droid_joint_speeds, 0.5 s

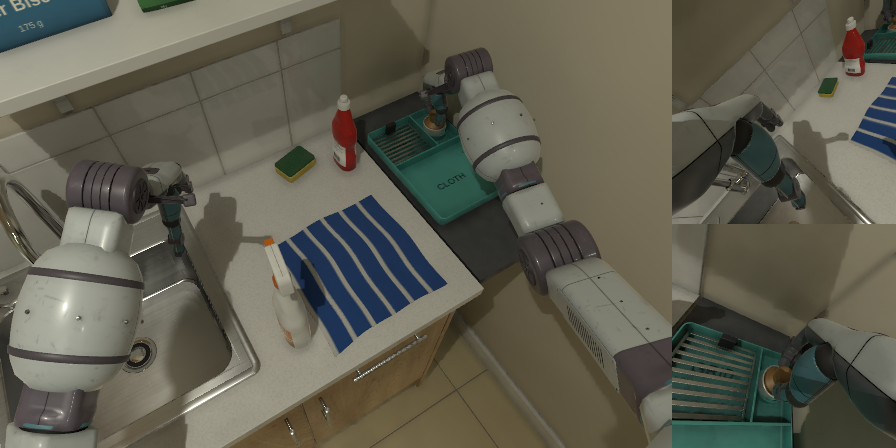R joints 61 30 3 52 10 -69 2, 869 -659 73, -4 -10 -99, 92 -40 0, 29, tips 22 32 153, 30 83 154, 6 81 155. L joints 79 26 -53 83 55 -76 14, 846 57 228, 0 0 -100, -87 49 0, 119, tips 21 14 152, 30 -130 154, 6 -130 154. Torso joints 548. Base. Camera 250 103 934, 47 -32 -82, -59 -81 -3

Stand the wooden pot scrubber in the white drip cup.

[0.00, 0.00, 0.00, 0.00, 0.00, 0.00, 0.00, 0.72, -0.002, -0.024, 0.005, 0.001, 0.015, 0.003, -0.001, 0.012, 0.003, 0.00, 0.00, 0.00, 0.00, 0.00, 0.00, 0.00, 0.00, 0.000, 0.000, 0.000, 0.000, 0.000, 0.000, 0.000, 0.000, 0.000, 0.000, 0.000, 0.000, 0.000]
